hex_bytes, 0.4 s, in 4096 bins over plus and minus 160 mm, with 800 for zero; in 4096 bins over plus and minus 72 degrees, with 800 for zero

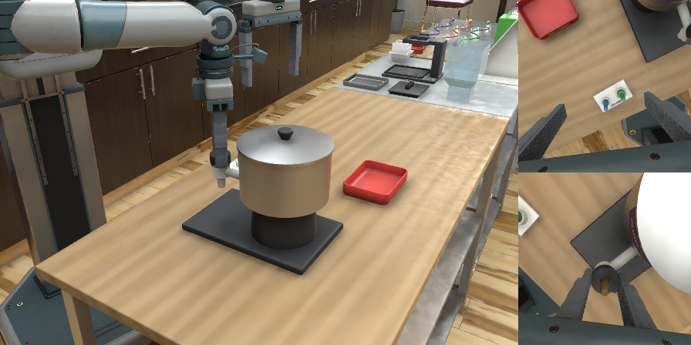R -82 425 895, 0 100 0, 17 0 -99, 40. L 25 323 1109, 0 100 0, -78 0 -63, 128. Base. Camera 568, 0 46 89, 100 1 0

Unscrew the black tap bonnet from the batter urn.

7F880880A800800800904800800800800800800000800800800
